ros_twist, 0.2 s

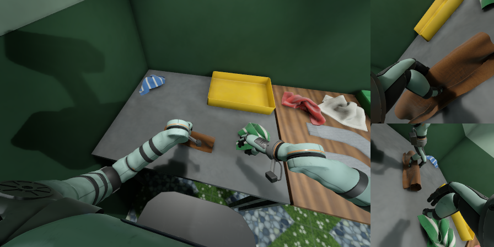R 393 -136 891, 13 12 -98, 70 70 18, 18, tips 13 24 104, 18 55 105, 3 54 105. L 445 101 816, 0 0 -100, -100 0 0, 10, tips 13 -19 104, 18 -42 105, 3 -42 105. Base. Head 14 49. Camera 121 18 1381, 56 16 -81, 25 -97 -3

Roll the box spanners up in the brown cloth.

right_twist: {linear: {x: 0.000, y: 0.000, z: 0.000}, angular: {x: 0.00, y: 0.00, z: 0.00}}
right_gripper: {position: 0.018}
right_thumb: {thumb_x: 0.000, thumb_y: 0.000, thumb_z: 0.000}
right_index: {index_x: 0.000, index_y: 0.000, index_z: 0.000}
right_middle: {middle_x: 0.000, middle_y: 0.000, middle_z: 0.000}
left_twist: {linear: {x: -0.001, y: 0.001, z: 0.004}, angular: {x: 0.00, y: 0.00, z: 0.00}}
left_gripper: {position: 0.000}
left_thumb: {thumb_x: -0.001, thumb_y: -0.020, thumb_z: -0.009}
left_index: {index_x: -0.002, index_y: 0.018, index_z: -0.006}
left_middle: {middle_x: 0.000, middle_y: 0.015, middle_z: -0.002}
cmd_vel: {linear: {x: 0.000, y: 0.000}, angular: {z: 0.00}}
head: {pan: 0.00, tilt: 0.00}
